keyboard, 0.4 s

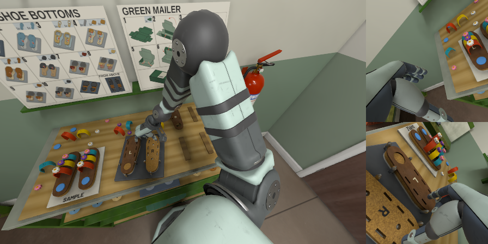R -176 497 316, -2 100 9, -100 -1 -10, 54, tips 13 -6 104, 13 86 105, 6 36 61, -8 34 54. L -528 348 -16, 0 100 0, 66 0 -75, 81, tips 13 10 103, 18 -89 104, 3 -89 105, -11 -90 102. Base. Head -41 49. Camera 1454, 0 76 65, 100 0 0

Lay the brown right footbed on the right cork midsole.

R> d73 f4 w72 i6 q5 j1
